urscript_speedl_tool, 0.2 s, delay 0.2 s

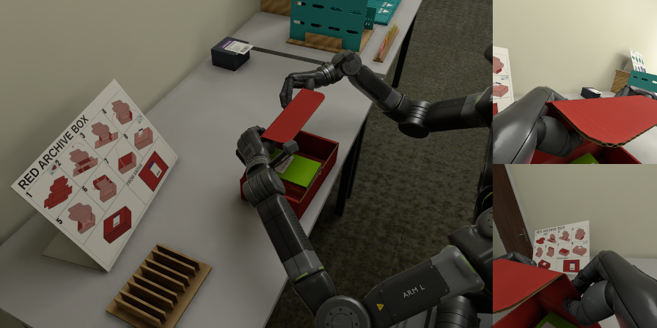R 96 684 940, -42 52 -75, -90 -35 26, 1, tips 16 29 124, 20 46 124, 5 45 125, -12 48 120, -27 49 109. L 32 688 810, 41 49 77, 69 39 -61, 7, tips 15 -36 123, 21 -59 125, 4 -57 124, -13 -58 120, -27 -64 109. Base. Camera 1647, -2 69 72, 100 3 0

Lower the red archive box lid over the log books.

speedl(in_tool([0.012, -0.068, 0.013, -0.30, -0.17, -0.59]), a=5) # right
rq_move(255) # right
set_thumb([0.000, 0.000, 0.000]) # right
set_index([0.000, 0.000, 0.000]) # right
set_middle([0.000, 0.000, 0.000]) # right
set_ring([0.000, 0.000, 0.000]) # right
set_little([0.000, 0.000, 0.000]) # right
speedl(in_tool([0.005, 0.069, 0.011, 0.30, -0.11, 0.59]), a=5) # left
rq_move(255) # left
set_thumb([0.000, 0.000, 0.000]) # left
set_index([0.000, 0.000, 0.000]) # left
set_middle([0.000, 0.000, 0.000]) # left
set_ring([0.000, 0.000, 0.000]) # left
set_little([0.000, 0.000, 0.000]) # left
set_base([0.000, 0.000, 0.00])
